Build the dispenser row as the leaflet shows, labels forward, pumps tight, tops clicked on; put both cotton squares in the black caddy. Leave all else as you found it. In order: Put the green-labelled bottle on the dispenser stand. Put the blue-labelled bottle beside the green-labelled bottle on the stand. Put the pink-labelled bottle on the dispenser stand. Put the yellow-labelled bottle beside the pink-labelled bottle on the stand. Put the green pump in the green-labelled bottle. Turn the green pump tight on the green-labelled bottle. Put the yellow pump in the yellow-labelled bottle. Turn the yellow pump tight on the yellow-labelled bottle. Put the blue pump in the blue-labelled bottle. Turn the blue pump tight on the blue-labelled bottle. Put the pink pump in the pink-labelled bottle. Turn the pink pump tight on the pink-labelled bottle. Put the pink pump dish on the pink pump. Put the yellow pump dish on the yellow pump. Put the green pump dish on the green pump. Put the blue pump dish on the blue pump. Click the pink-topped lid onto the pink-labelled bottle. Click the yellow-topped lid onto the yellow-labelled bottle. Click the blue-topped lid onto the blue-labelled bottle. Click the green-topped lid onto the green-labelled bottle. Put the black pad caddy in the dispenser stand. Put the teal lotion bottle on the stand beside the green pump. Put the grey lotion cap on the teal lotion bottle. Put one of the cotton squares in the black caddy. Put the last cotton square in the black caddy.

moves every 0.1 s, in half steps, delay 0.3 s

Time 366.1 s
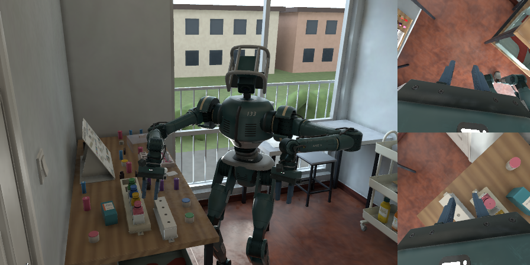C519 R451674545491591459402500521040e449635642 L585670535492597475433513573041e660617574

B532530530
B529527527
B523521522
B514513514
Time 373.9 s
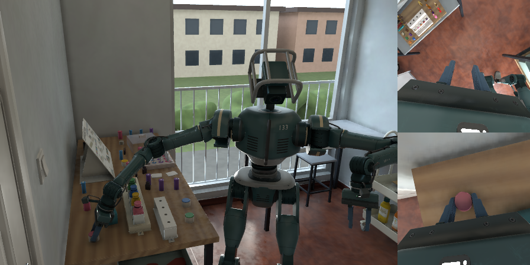C519 R393712534459590486467500595036e450640605 L639670491499597474415513551041e701617549

R531452497505486497500
R558450494509476496500
R584456491512466497500
R602456489512456497500
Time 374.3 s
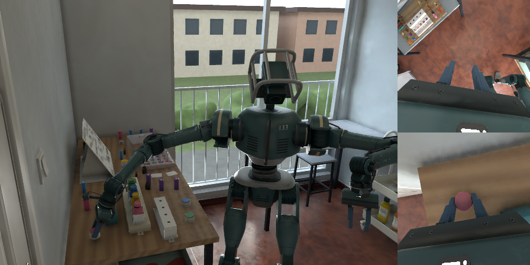C519 R394708534460590486465500594036e450637606 L639670491499597474415513551041e701617549

R611456488514452496500
R613456486514452496500
R607460485512454497500
R606460486509454496500
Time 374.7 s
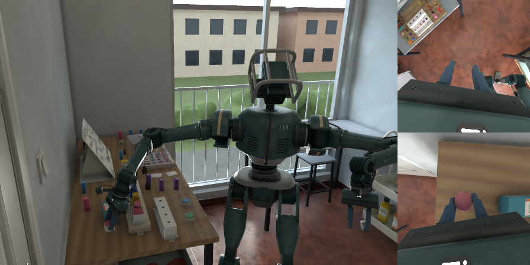C519 R414696532466593483440493580036e448632613 L639670491499597474415513551041e701617549

R606460486509454496500
R610456486509450499500
R614456485508450497500
R611458488508450497500
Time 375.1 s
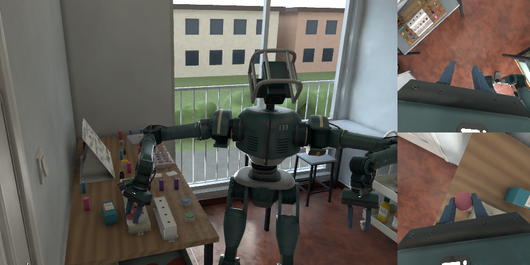C519 R437687529474595481416488553036e447629615 L639670491499597474415513551041e701617549

R606458486506452498500e503502465
R606458486504454500500e505500456
R599462488503456501500
R576472492502466499500
